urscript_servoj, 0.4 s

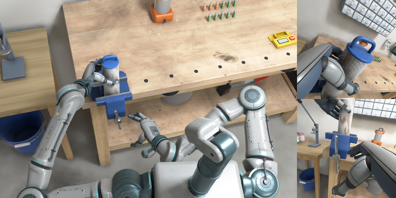R joints 100 10 73 135 -131 -101 173, 350 184 935, 28 60 -75, 92 5 38, 93, tips 15 -10 122, 21 103 119, 4 105 123, -13 105 119, -28 102 98. L joints 138 104 61 125 -68 -47 79, 514 259 1101, 32 -85 -43, -94 -35 0, 84, tips 15 1 122, 21 -99 120, 4 -96 123, -12 -97 120, -28 -96 102. Torso joints 737. Camera -245 218 2124, 53 -8 -85, -5 -100 6
servoj([1.7521, 0.1825, 1.2816, 2.3544, -2.2885, -1.7566, 3.0171]) # right
rq_move(0) # right
set_thumb([0.015, -0.010, 0.122]) # right
set_index([0.021, 0.103, 0.119]) # right
set_middle([0.004, 0.105, 0.123]) # right
set_ring([-0.013, 0.105, 0.119]) # right
set_little([-0.028, 0.102, 0.098]) # right
servoj([2.4170, 1.8066, 1.0577, 2.1781, -1.1885, -0.8280, 1.3775]) # left
rq_move(25) # left
set_thumb([0.015, 0.001, 0.122]) # left
set_index([0.021, -0.099, 0.120]) # left
set_middle([0.004, -0.096, 0.123]) # left
set_ring([-0.012, -0.097, 0.120]) # left
set_little([-0.028, -0.096, 0.102]) # left
set_torso([0.737])

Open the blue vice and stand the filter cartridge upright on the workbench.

servoj([1.7524, 0.1826, 1.2817, 2.3544, -2.2885, -1.7556, 3.0166]) # right
servoj([2.4113, 1.7816, 1.0515, 2.1860, -1.2239, -0.8012, 1.4120]) # left
rq_move(78) # left
set_thumb([0.015, -0.005, 0.122]) # left
set_index([0.021, -0.080, 0.123]) # left
set_middle([0.004, -0.088, 0.123]) # left
set_ring([-0.012, -0.090, 0.120]) # left
set_little([-0.028, -0.089, 0.105]) # left
